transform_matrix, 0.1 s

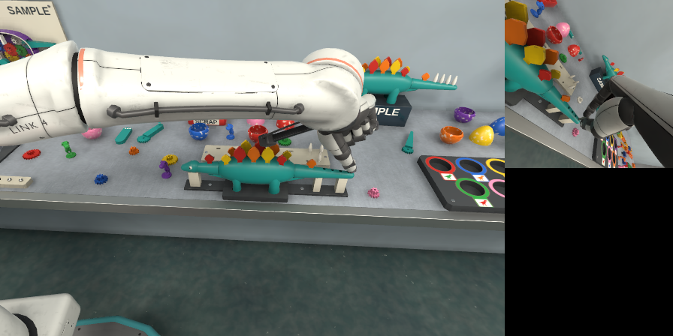R 287 -735 96, -4 -47 -88, 97 -23 8, 0, tips 22 53 177, 23 77 179, 9 64 89, -15 60 79, -31 59 73. Base. Camera -174 -465 491, 75 -10 -65, -12 -99 1
matrix: 0.235 0.971 -0.040 0.287 0.855 -0.226 -0.466 -0.735 -0.462 0.076 -0.884 0.096; gripper: 0.000; thumb: 0.022 0.053 0.177; index: 0.023 0.077 0.179; middle: 0.009 0.064 0.089; ring: -0.015 0.060 0.079; little: -0.031 0.059 0.073
base: 0.000 0.000 0.000

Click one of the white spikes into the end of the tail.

matrix: 0.236 0.971 -0.040 0.287 0.855 -0.227 -0.466 -0.735 -0.462 0.076 -0.884 0.093; thumb: 0.024 0.067 0.172; index: 0.026 0.061 0.172; ring: -0.014 0.060 0.079; little: -0.030 0.059 0.073
